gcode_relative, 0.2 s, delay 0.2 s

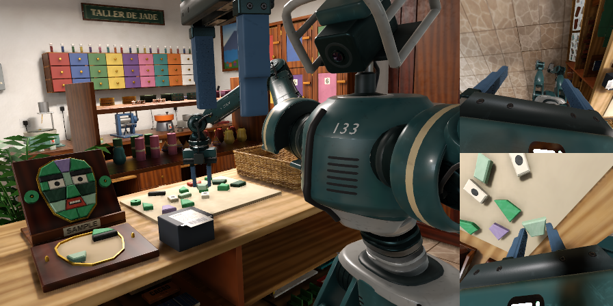R 194 -602 103, -1 -1 -100, -92 39 0, 39. L 408 253 423, 0 0 -100, 0 -100 0, 110. Base. Camera 528 572 438, -35 -92 -19, -93 36 -5

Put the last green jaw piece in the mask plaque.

T1 G91 G1 X37.7 Y27.2 Z7.8 A-0.1 B0.3 C4.0 S0.3
